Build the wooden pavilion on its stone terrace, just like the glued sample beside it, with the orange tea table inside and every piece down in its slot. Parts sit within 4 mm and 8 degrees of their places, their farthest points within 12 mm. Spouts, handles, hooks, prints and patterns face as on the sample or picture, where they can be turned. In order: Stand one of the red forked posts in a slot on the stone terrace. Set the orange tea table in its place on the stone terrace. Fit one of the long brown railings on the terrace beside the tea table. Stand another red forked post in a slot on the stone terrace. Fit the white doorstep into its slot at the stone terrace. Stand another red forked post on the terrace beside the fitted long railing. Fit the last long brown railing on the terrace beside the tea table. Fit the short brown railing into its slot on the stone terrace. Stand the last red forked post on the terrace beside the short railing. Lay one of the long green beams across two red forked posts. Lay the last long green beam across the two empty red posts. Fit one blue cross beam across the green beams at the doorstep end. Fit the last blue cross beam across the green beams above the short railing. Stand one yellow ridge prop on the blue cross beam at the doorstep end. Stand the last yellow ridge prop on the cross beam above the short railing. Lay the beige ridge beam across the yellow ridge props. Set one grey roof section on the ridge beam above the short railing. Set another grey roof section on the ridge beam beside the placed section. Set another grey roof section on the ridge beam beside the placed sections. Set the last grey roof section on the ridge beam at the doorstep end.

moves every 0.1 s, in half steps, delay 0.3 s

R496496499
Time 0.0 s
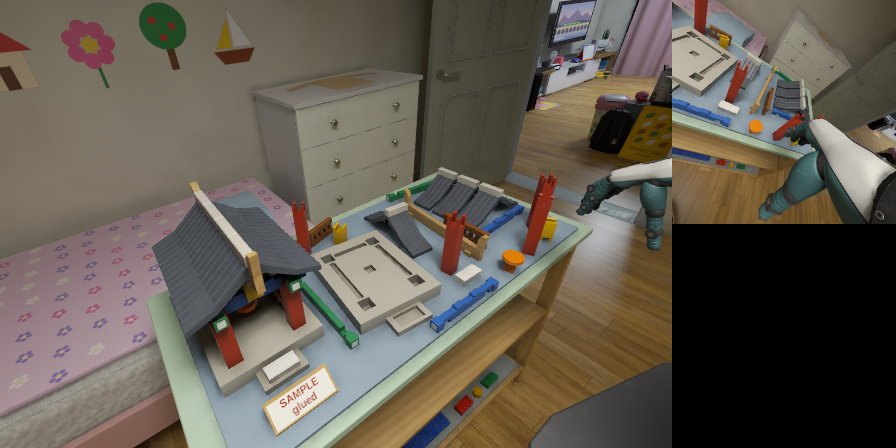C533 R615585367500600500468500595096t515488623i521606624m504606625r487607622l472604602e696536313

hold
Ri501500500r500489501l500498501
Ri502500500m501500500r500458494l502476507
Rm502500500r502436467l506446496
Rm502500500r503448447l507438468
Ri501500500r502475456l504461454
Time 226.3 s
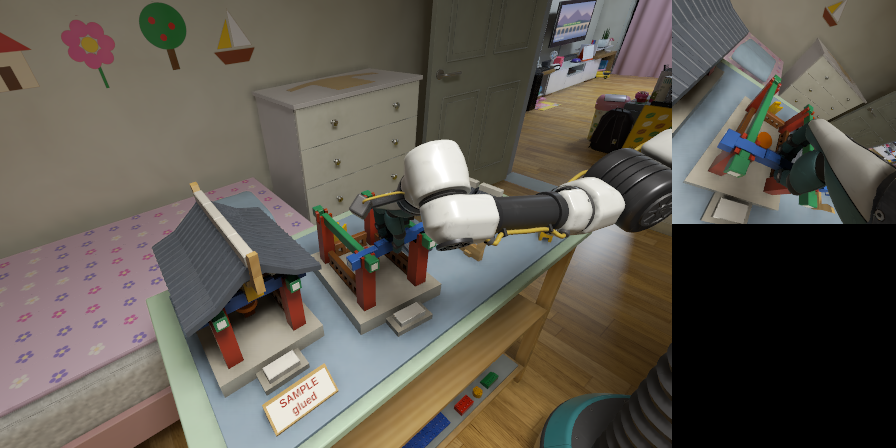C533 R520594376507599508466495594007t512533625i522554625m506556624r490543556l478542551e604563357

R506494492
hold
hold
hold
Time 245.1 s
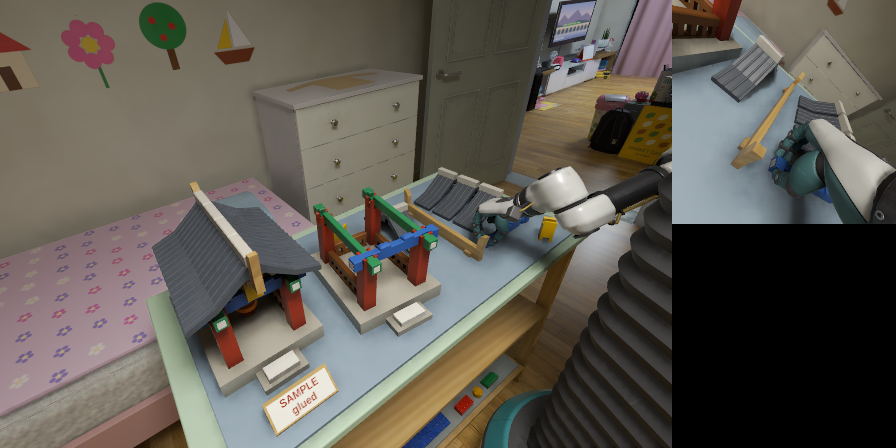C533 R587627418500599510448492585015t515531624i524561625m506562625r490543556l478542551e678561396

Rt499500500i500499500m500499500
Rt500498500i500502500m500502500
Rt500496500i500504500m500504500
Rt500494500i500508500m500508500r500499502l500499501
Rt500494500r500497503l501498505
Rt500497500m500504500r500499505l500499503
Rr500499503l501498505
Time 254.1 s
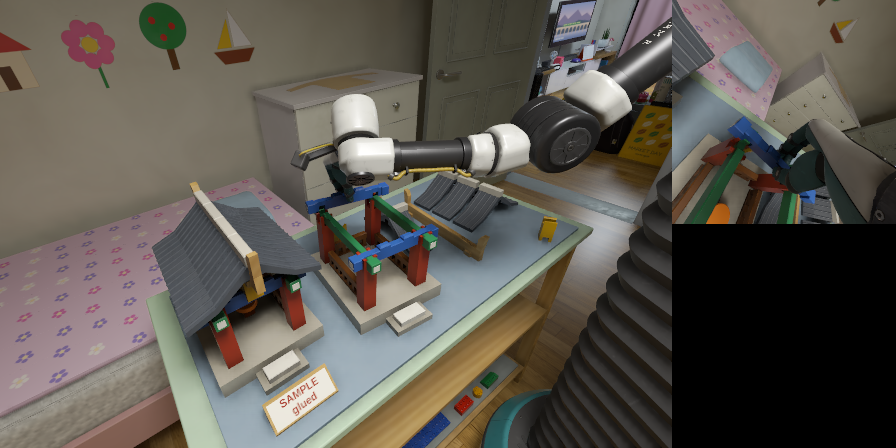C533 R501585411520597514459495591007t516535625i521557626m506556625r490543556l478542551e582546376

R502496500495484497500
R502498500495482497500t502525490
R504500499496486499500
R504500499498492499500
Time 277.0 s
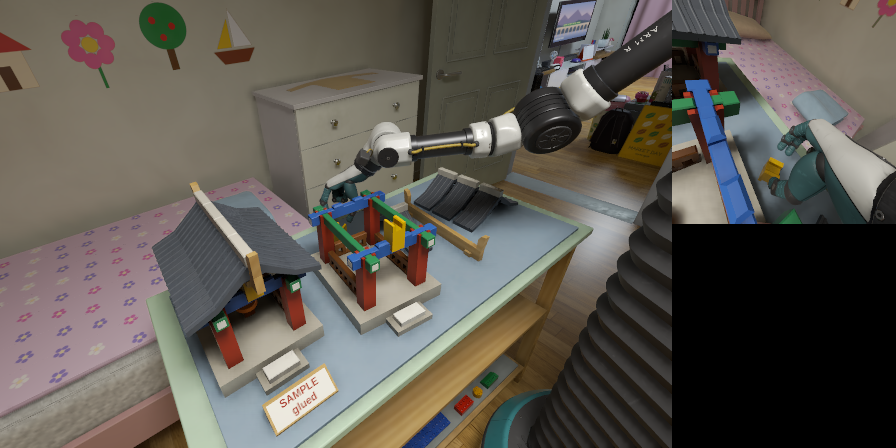C533 R495613432490597478409501542041t515519624i524575626m506575626r490540566l478539560e599552408

R503520497
R501506498
hold
hold
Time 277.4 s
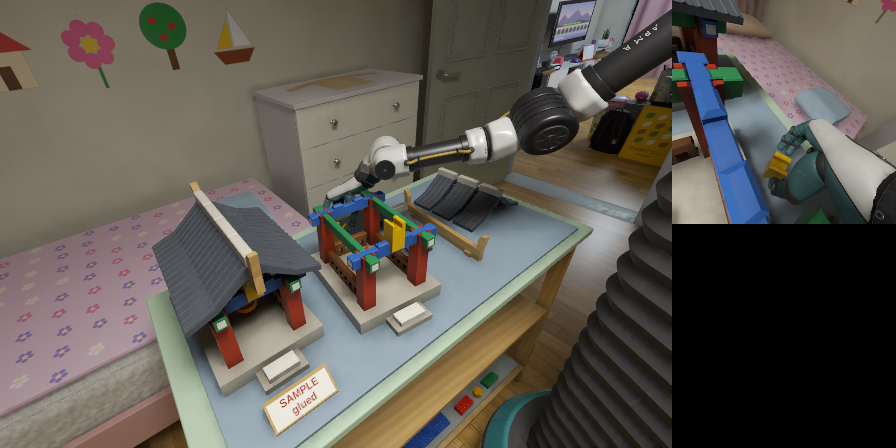C533 R495620431490597478409500542041t515519624i524575626m506575626r490540566l478539560e595551405

Rt500505500i500494500m500494500
hold
Ri500494500m500494500
Rt500504500i500494500m500494500
Ri500494500m500494500
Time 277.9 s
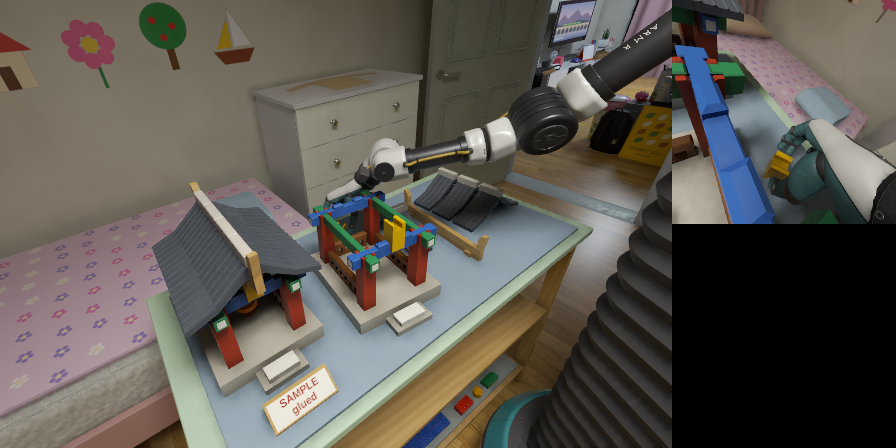C533 R495621431490597478409500542039t515520624i524574626m506574626r490540566l478539560e594550404

Rt500504500i500494500m500494500
Rt500499500i500494500m500497500
Rt500508498i499496498m500497498r500500499l501500499
Rt501517496i498494498m500494497r500500497l501500498
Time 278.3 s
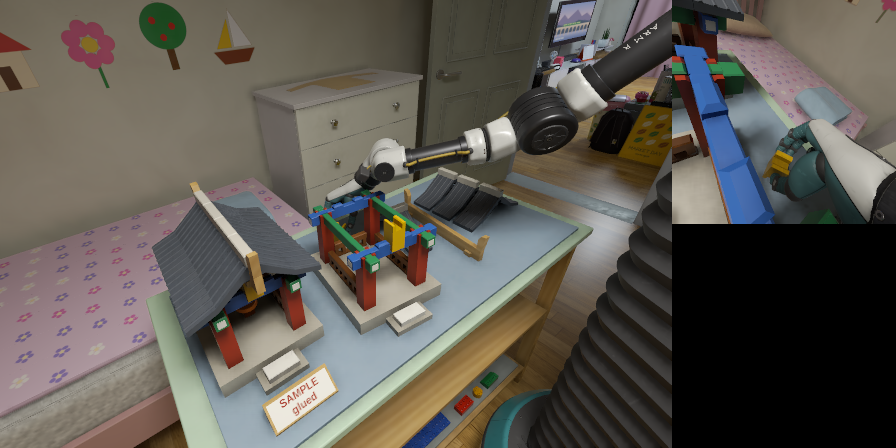C533 R495621431490597478409500542026t515525624i524566626m506566626r490540566l478539560e594550405

Rt502524493i498492497m500491496l501500497
Ri499491497r500500497
R503490497i499488497m499489496r500500497l501500497
R503484497r500500497
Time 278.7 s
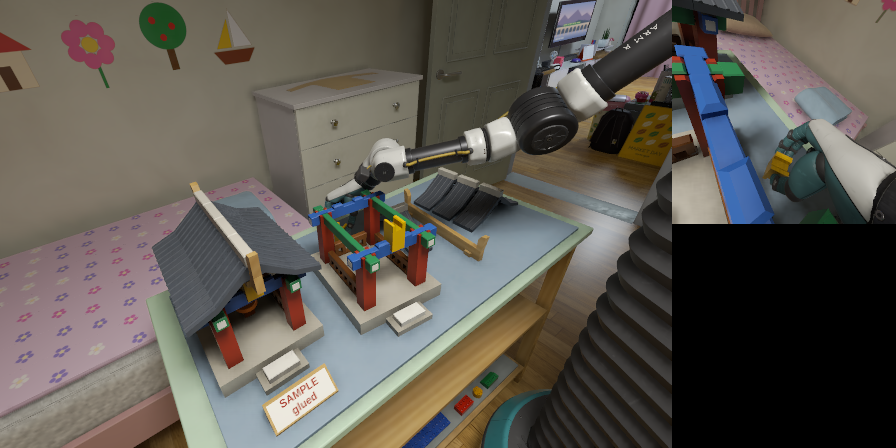C533 R495621431490597478409500542024t515525624i524563625m506564625r490540565l479539559e594550405

R502478500r500500497l501501498
R502472500i498489496r500500497l500500498
R504468499
R503468497r500501497l500500498
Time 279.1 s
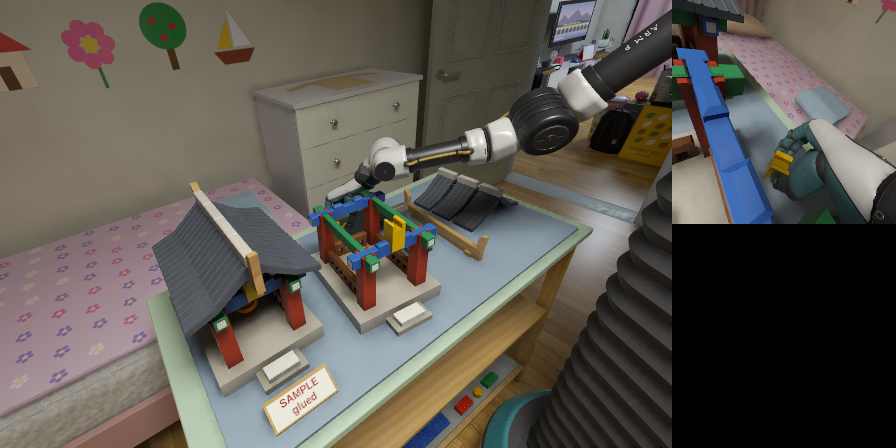C533 R495620431489597478409500542022t515526624i524563626m506564626r490540562l479539555e595551405

R503478497
hold
Rr499501498l500501499
R502494500
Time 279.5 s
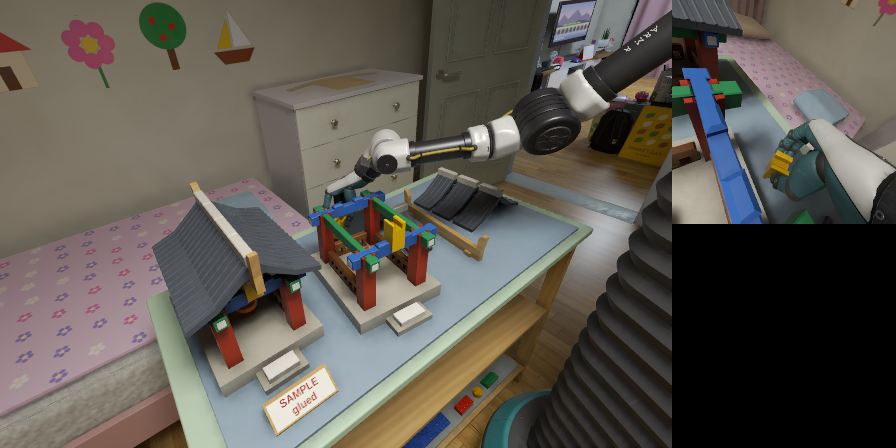C533 R495615431489597478409500542022t515526624i524563625m506563625r490540559l479539553e597552407

hold
R500486498500494500500
R497472497500486500500r500502499l500501500
R495450495500478500500
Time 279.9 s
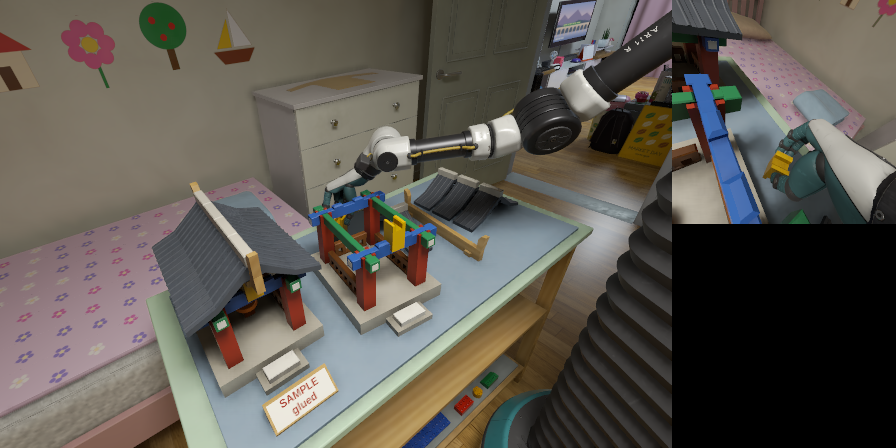C533 R495614431490597478409500542022t515526624i524563625m506563625r490542556l479540551e598552407

R496434491500470500500
R499422488500462500500
R501418481500458500500
R505416478500458500500
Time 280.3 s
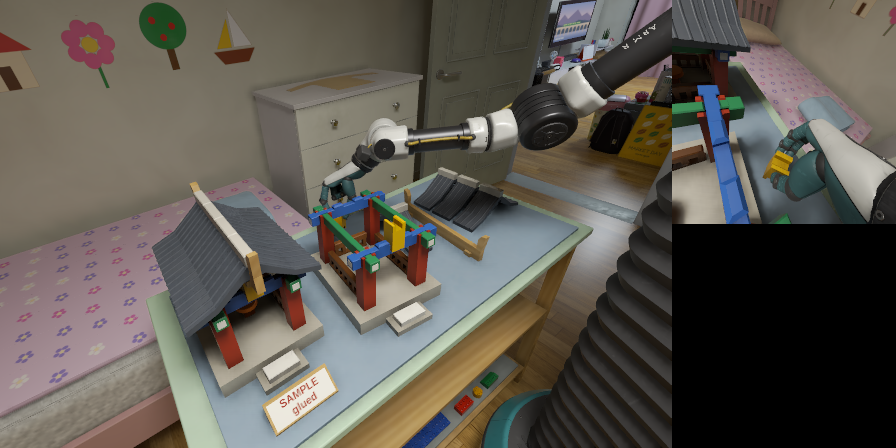C533 R494608431492597477405500532022t515526624i524563625m506563625r490543556l478541551e597550409

R508416475498460500500
R510418475498458500500
R510420473498458500500
R510430473500460500500
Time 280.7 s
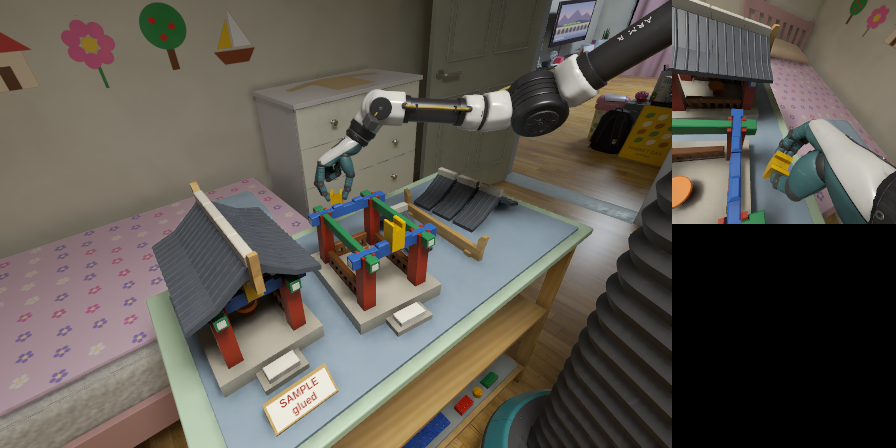C533 R494592427499597476400500503022t515526624i524563625m506563625r490543556l478541551e597546416

R513442468500462500500
R517462463498464500500
R518482458498468500500
R519498460498476500500
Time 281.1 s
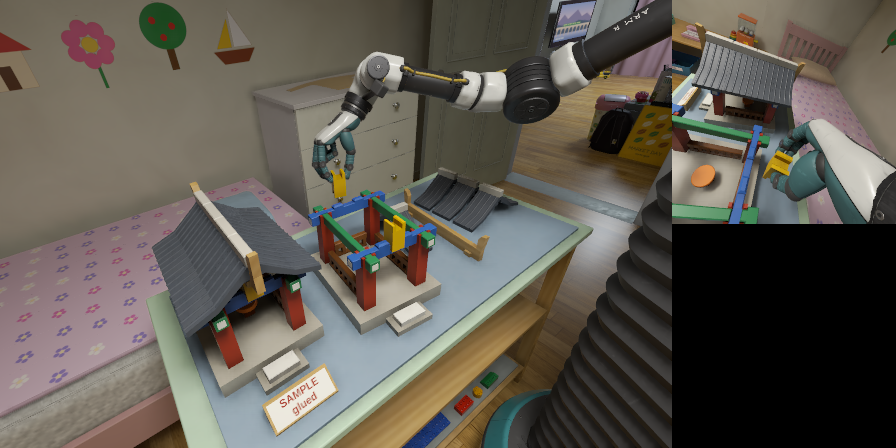C533 R496578422505597477403499475022t515526624i524563625m506563625r490543556l478541551e594540420

R516506467500482500500
R513506478500488500500
hold
hold
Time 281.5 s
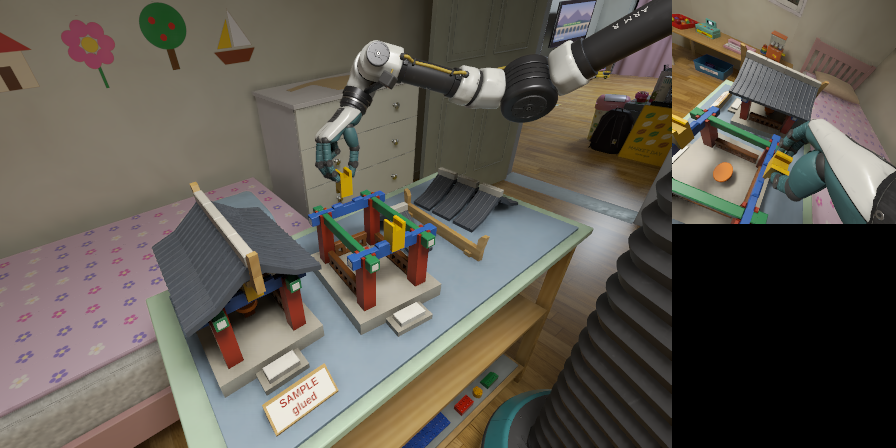C533 R499575415510597477410499456022t515526624i524563625m506563625r490543556l478541551e592539420

hold
R502498500
R501502498500502500500
R503506495
R503510497
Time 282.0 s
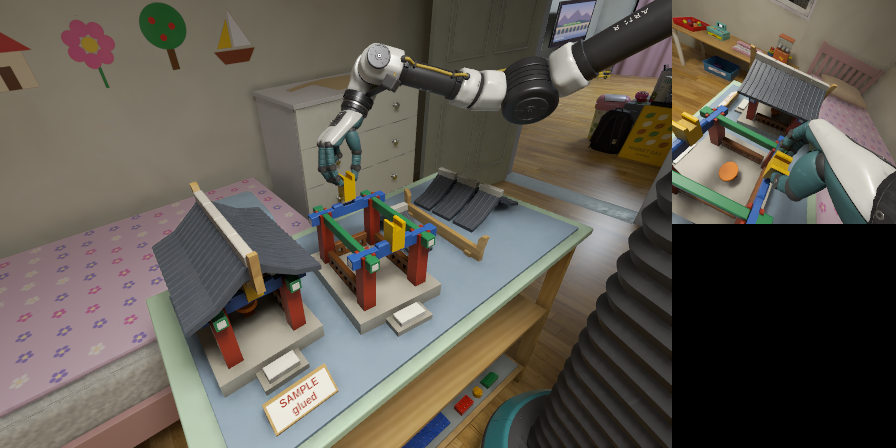C533 R500576413511597477412499452022t515526624i524563625m506563625r490543556l478541551e593540419

R503510497
R504508499
R503508497
R501508498
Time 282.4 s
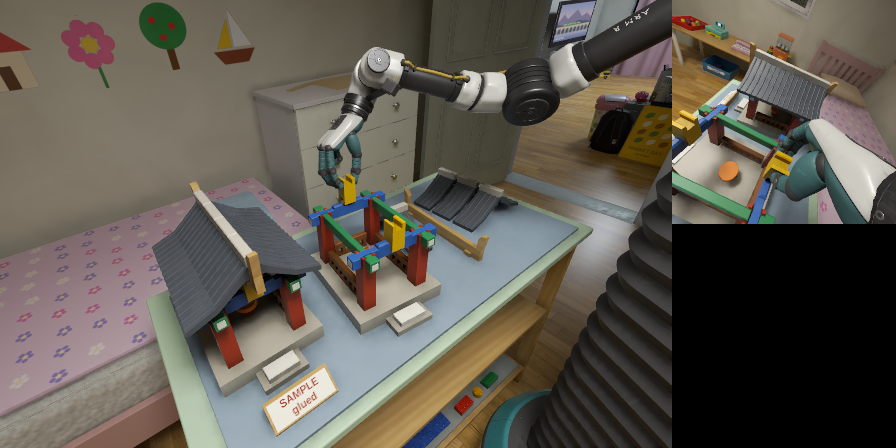C533 R500579413511597477412499453022t515526624i524563625m506563625r490543556l478541551e593540418

R501510498
R502510500
R504510499
R503510497
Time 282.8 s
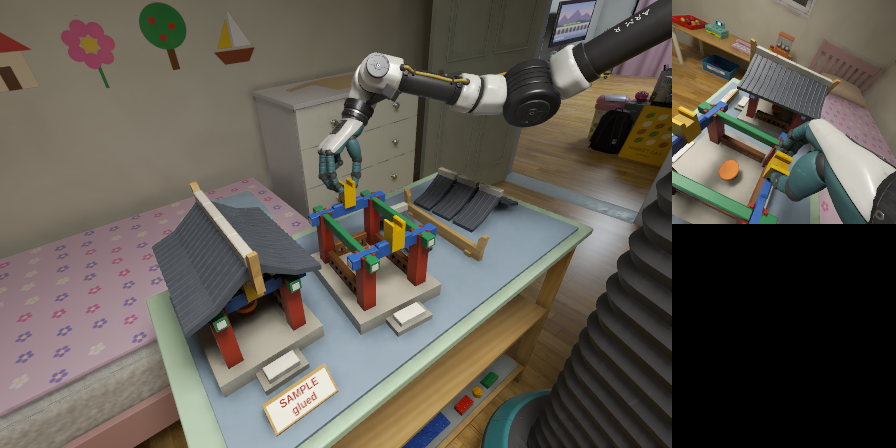C533 R500581413511597477412499453022t515526624i524563625m506563625r490543556l478541551e593541418

R501510498
R501510498
R502510500
hold
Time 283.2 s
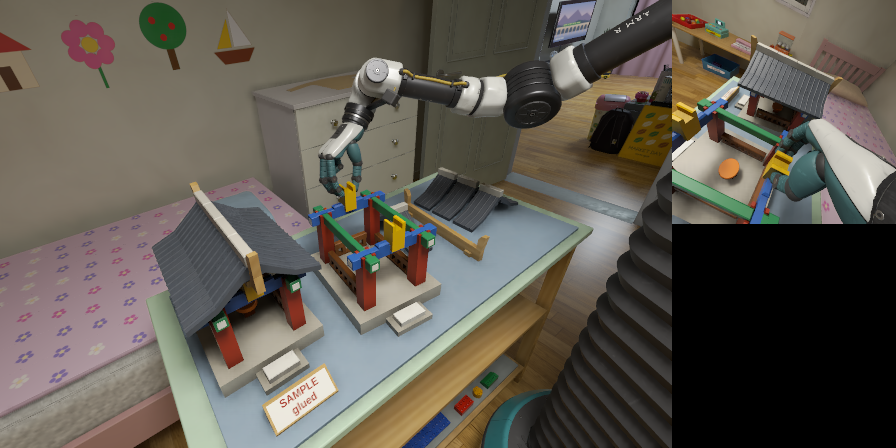C533 R500583413511597477412499453022t515526624i524563625m506563625r490543556l478541551e593541417

R503510497
hold
hold
R502508500
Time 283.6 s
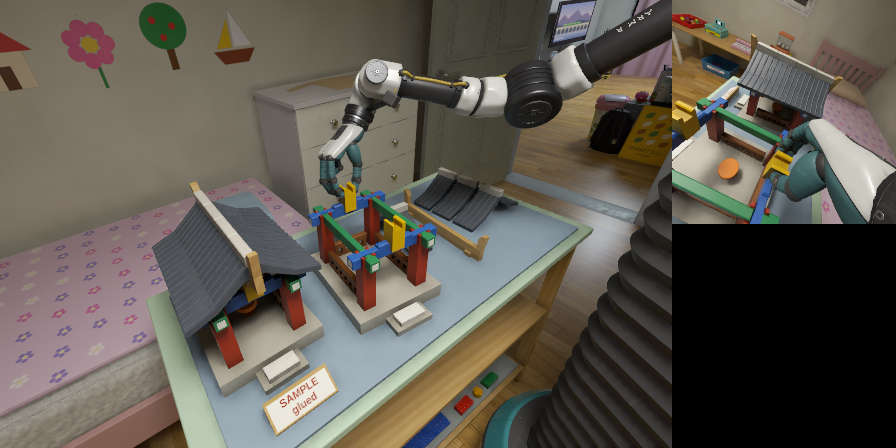C533 R500583413510597477412498453022t516526624i524563625m506563625r490543556l478541551e592541417

R502504500
R501498498t500516496i499492498m500493498
R503498497t500506499i500497499m500498499
Rt500499500i500501500m500501500
Rt500497500i500503500m500503500
Rt500495500i500505500m500505500
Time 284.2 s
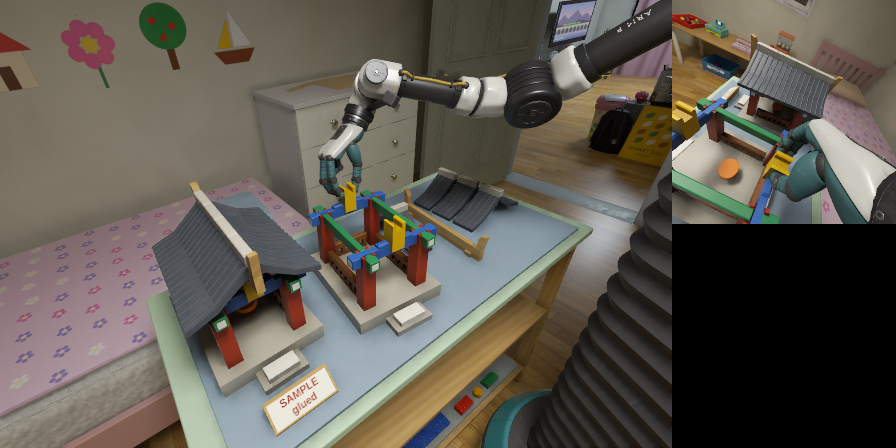C533 R500583413510597477412498453022t516526624i524563625m506563625r490543556l478541551e592541417

Rt500493500i500510500m500510500r500498504l500499502
Rt500496500i500508500m500508500r500499503l501498505
Rt500499500r500498507l500499504
R502492500i500501500r500500504
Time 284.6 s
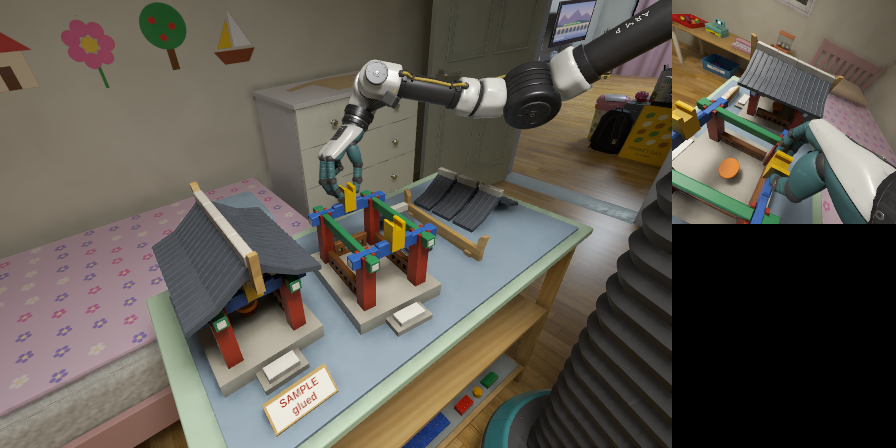C533 R500584413511597477412499453029t516523624i524566625m506566626r490543556l478541551e593542417

R502476500r500499503l500500502
R503458497t499501500r500500502
R506454490500498500500r500500502
R512460481500494500500t499505500i500495500m501495500r500499503l501500503
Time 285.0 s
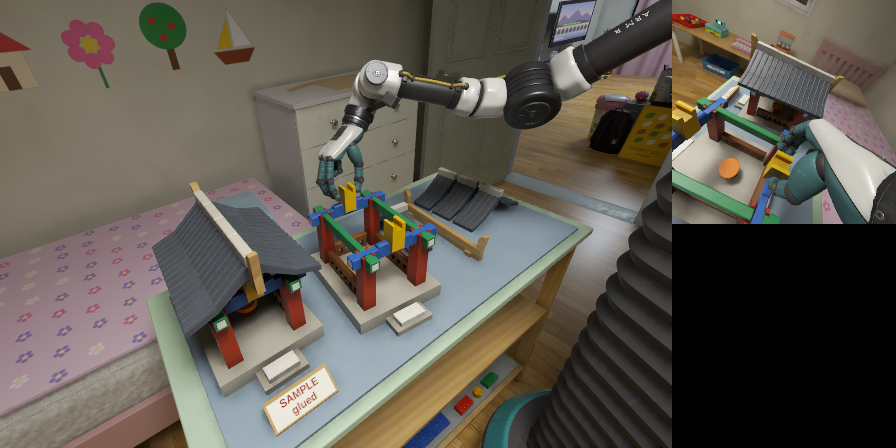C533 R500584413511597477412499453040t516519624i524574625m506574626r490541562l478540556e593542417

R520468466500488500500
R525472459500484500500t500504500i500495500m500494500
R525480461500484498500t500501500i499499500m500499500l500500501
R519486470500488498500t501508498i499496499m500496498r500500499l500500499
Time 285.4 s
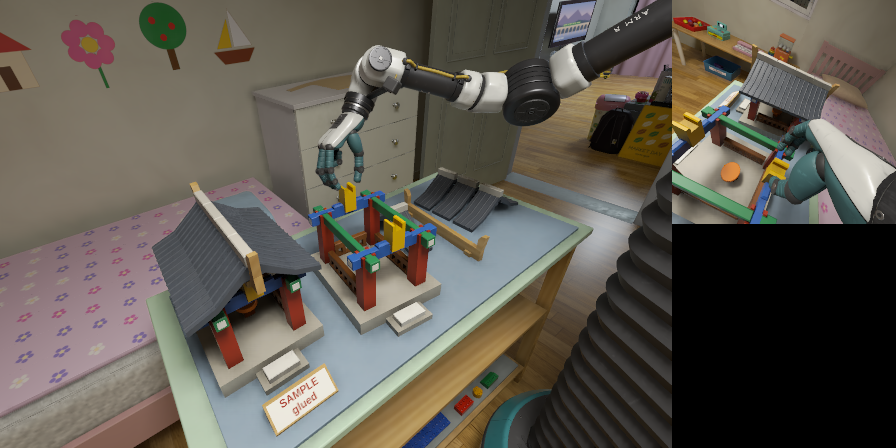C533 R501576411511597478413499452038t515521624i524573625m506573626r490541564l478539557e593541419

R512492483t500503499i500498499m500498499r500501500l500499500
R506494492t501509498i500494499m500494498r500501498l500500498
Rt501513497i499493498m499493498r500500497l501500497
Rt500496501i500502501m500502501r500500501l501500501
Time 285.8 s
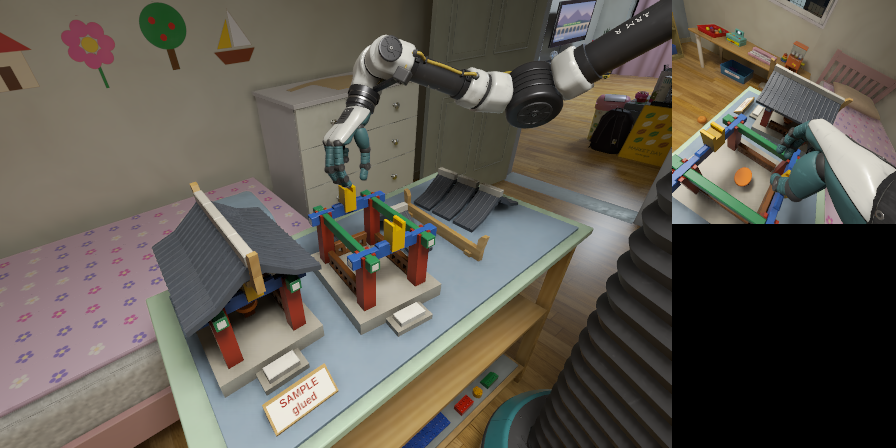C533 R505573404514597479418499443028t515525624i523568625m506568625r490540566l478539559e595542419

Rt499493502l500500502
Rr500500502l500500502 B500500497
Rr500500501 B500500487
B500500472
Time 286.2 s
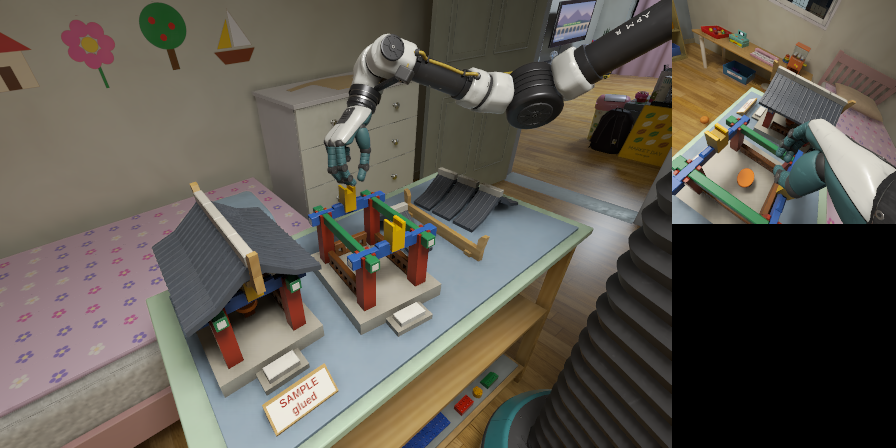C533 R506572403514597479418499443011t516536622i523562624m506562623r490540564l479539557e595542419

B500500457
B500500445
B500500434
B500500428
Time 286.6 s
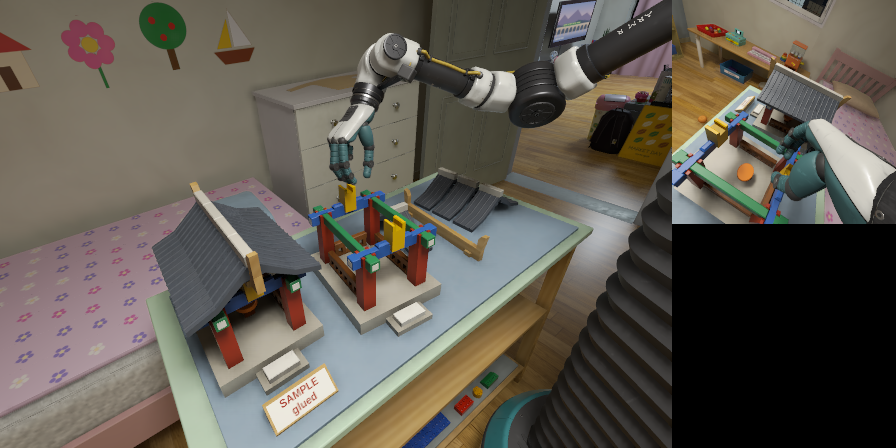C533 R508572409513597478416499446026t515527624i524568625m506567625r490540566l479539559e598542421

B500500424
B500500424
B500500426
B500499433
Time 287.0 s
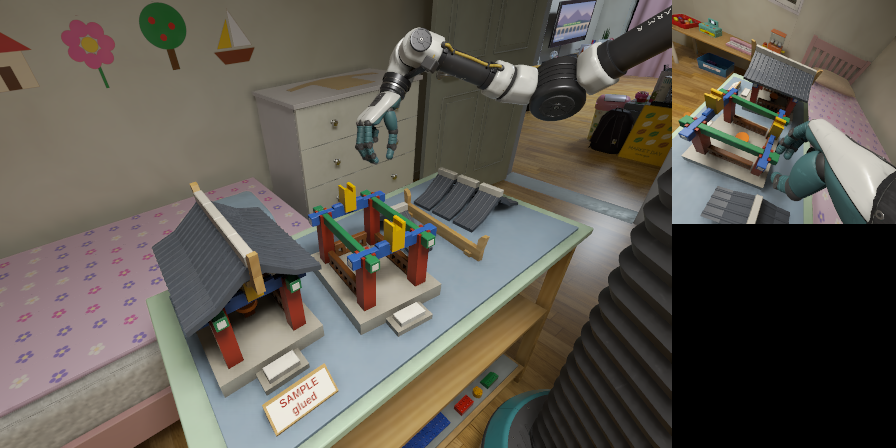C533 R525572433509597476408499462026t515526624i524568625m506567625r490540566l479539559e615542429

B500499441
B500500452
B500500467
R499496496 B500500482
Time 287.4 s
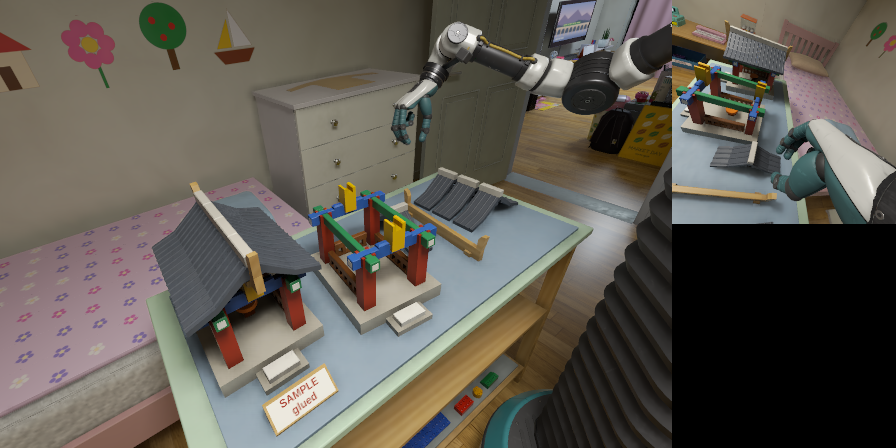C533 R549572458504597475402499482026t515526624i524568625m506567625r490540566l479539559e636542435

hold
hold
hold
hold
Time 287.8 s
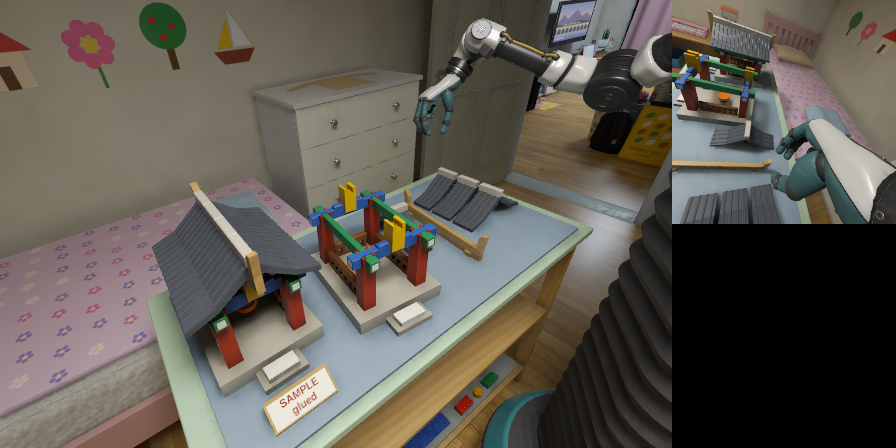C533 R563572468501597475400499492026t515526624i524568625m506567625r490540566l479539559e648542436

hold
R502510483500494500500
R500528467500490500500
R499550449500484500500
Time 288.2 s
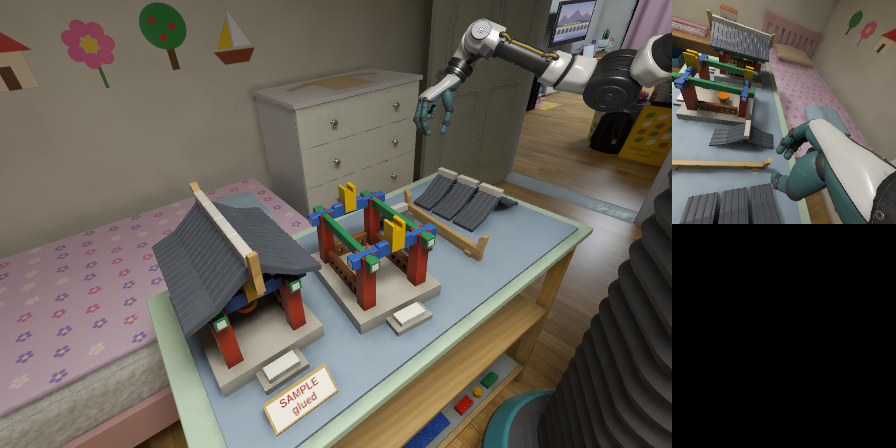C533 R563572468501597475400499492026t515526624i524568625m506567625r490540566l479539559e647542436

R498562443500480500500
R498572436500478500500
R498580435500478500500
R500584434500478500500
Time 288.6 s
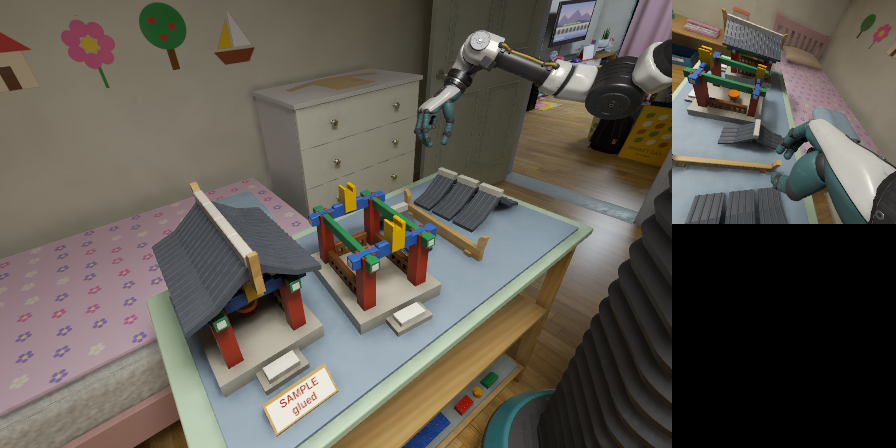C533 R563580461503597475401499484026t515526624i524568625m506567625r490540566l479539559e647545433

R500582436500478500500
R499578438500480500500
R497574441502480500500
R498564451502484500500
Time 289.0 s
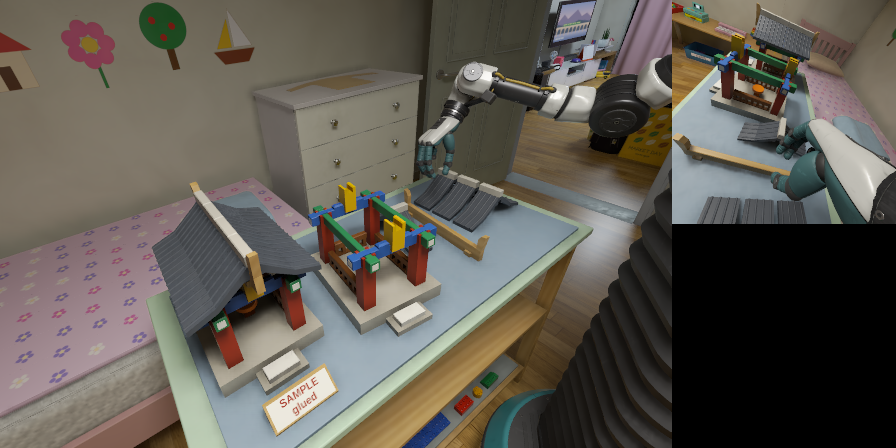C533 R562597449507597475405499469026t515526624i524568625m506567625r490540566l479539559e645552424

R500552461500488500500
R501538473500492500500
R501526481500494500500
R501514489
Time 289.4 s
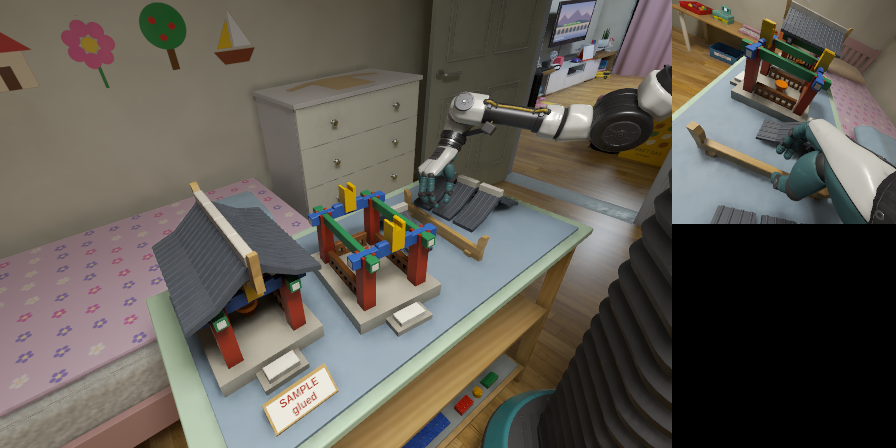C533 R562612438511597477410500457026t515526624i524568625m506567625r490540566l479539559e641557416

R501502496
hold
hold
R500510498
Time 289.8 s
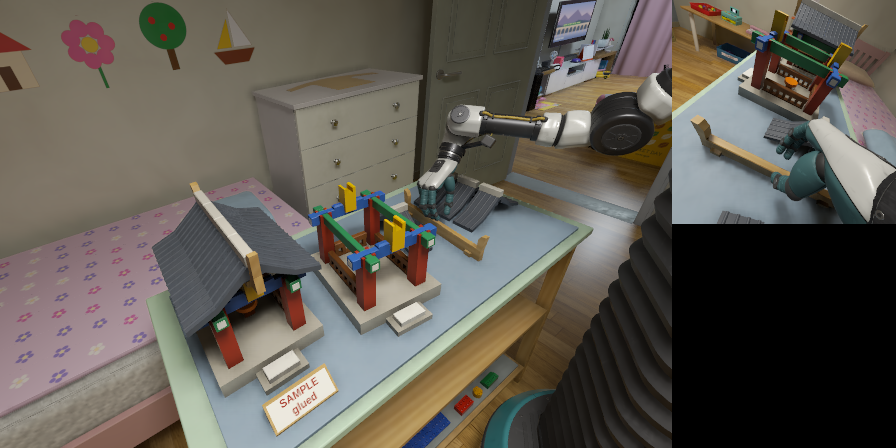C533 R562617435512597477411500454026t515526624i524568625m506567625r490540566l479539559e639558413

R500522498502498500500
R500532498
R500532498
R501528498
R501516498
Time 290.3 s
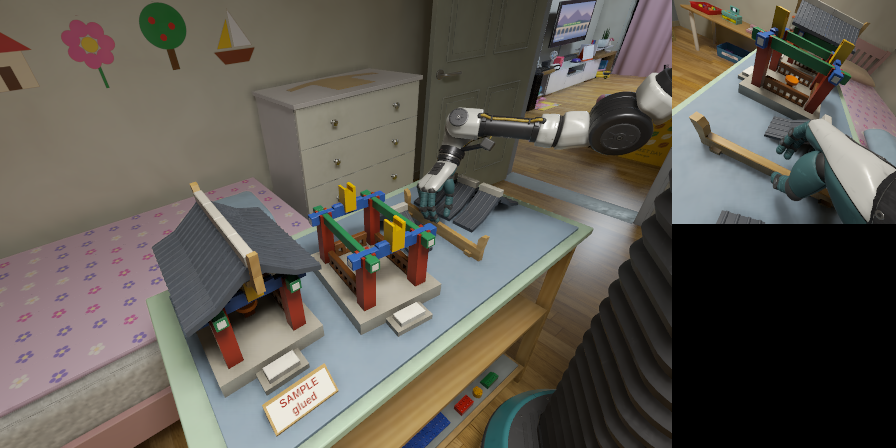C533 R562620435512597477411500453026t515526624i524568625m506567625r490540566l479539559e638557413

R501506498
hold
hold
Rt500505500i500495500m500495500
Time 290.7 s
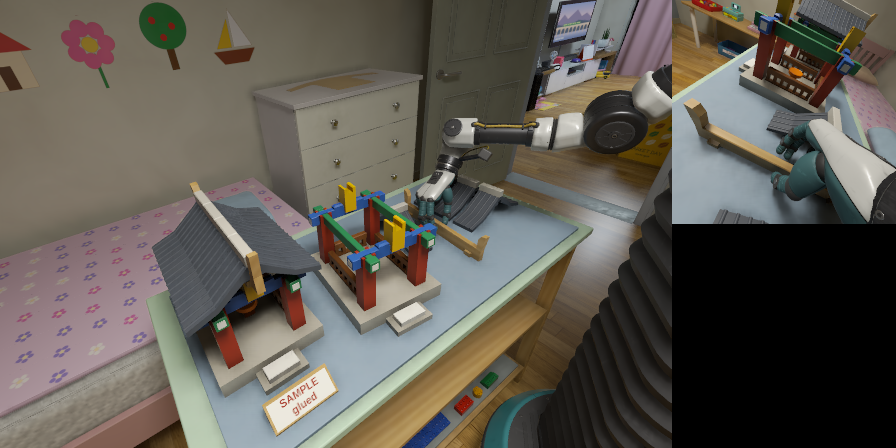C533 R562626435512597477412500453026t515526624i524568625m506567625r490540566l479539559e635556412

hold
Ri500494500m500495500
Rt500504500i500494500m500495500
Rt500503500i500494500m500495500
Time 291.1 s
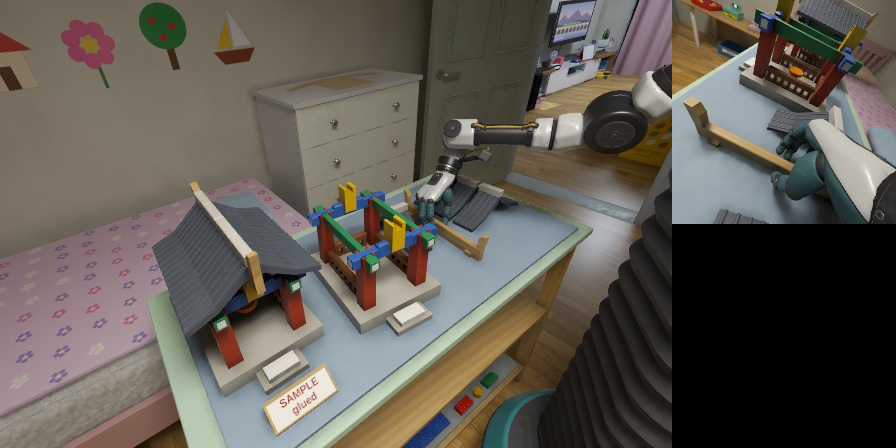C533 R562626435512597478412500453022t515528624i524565626m506565625r490540566l479539559e635556412

Rt500503500i500494500m500495500
Rt500504500i500494500m500495500
Rt500499500i500499499m500495500
Rt501509497i499495498m500497498r500500499
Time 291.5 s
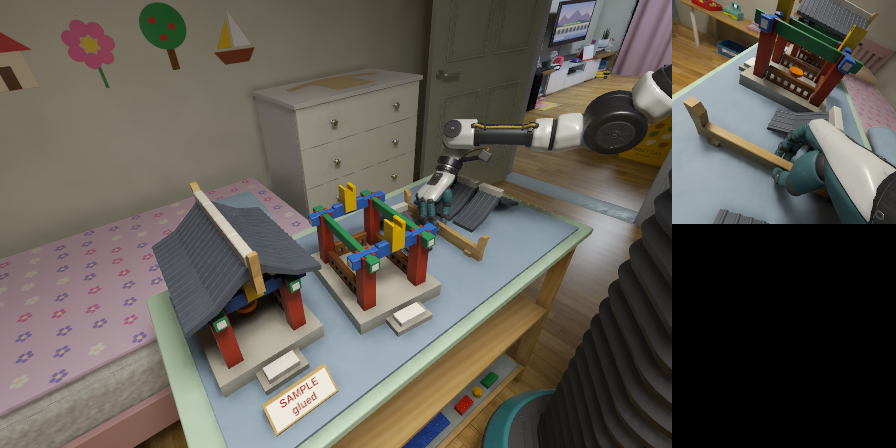C533 R562626435512597478412500453011t515533624i524559626m506559625r490540566l479539559e635556412

Rt502518494i498491496m499494496r500500497l500500497
Rt503526490i497488496m499491495l501500497
R500492498m499490495r500500497
R500486498i497487495m499489495r500500497l501501498
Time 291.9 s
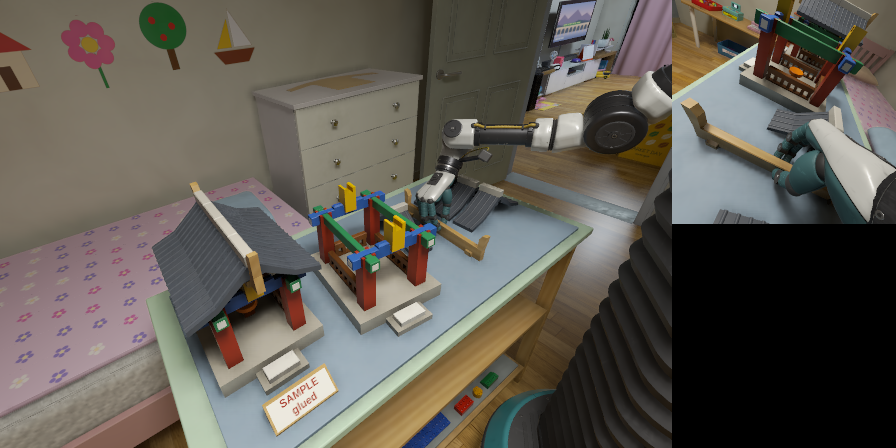C533 R562626435512597478412500453009t515532624i524556625m507557625r490540566l479539559e635556412

R501478498l501500498
R501472498r500500497l500500498
R501468498r500500497l500500498
R501468498
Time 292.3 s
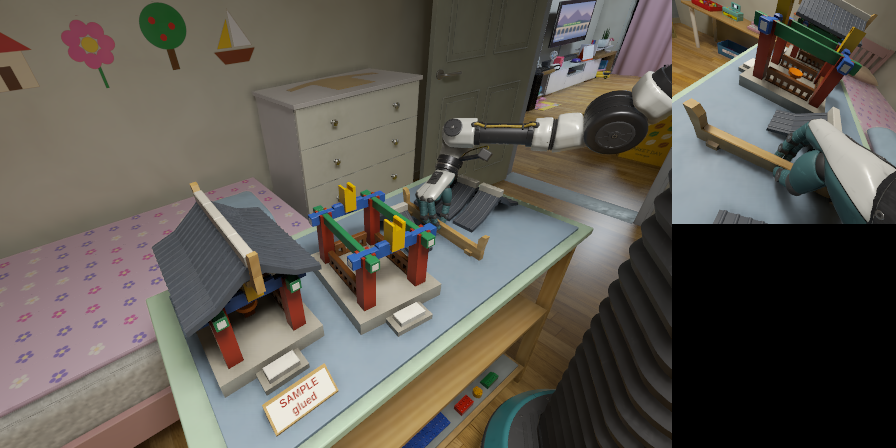C533 R562625435512597478412500453007t515534624i523557626m506557625r490540562l479540556e635556412

R501478498r500501497l500501498
hold
hold
Rt502523491r499501499l500501499
